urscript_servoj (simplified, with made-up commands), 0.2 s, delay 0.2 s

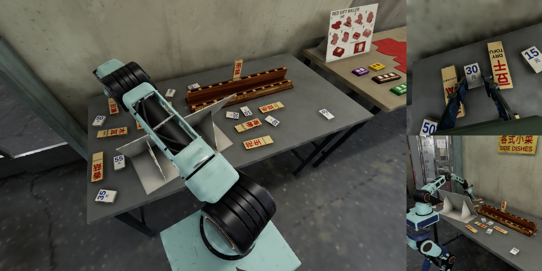R joints -16 70 -8 49 -6 34 27, 827 127 825, 50 -7 -87, -14 -99 0, 41. Torso joints 331. Base. Camera -15 99 1459, 53 -29 -80, -48 -88 0
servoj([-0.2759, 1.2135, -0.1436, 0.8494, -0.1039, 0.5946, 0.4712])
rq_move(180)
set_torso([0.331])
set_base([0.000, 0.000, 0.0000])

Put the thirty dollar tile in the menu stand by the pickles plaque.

servoj([-0.2752, 1.1887, -0.1416, 0.8647, -0.1032, 0.6035, 0.4659])
rq_move(200)
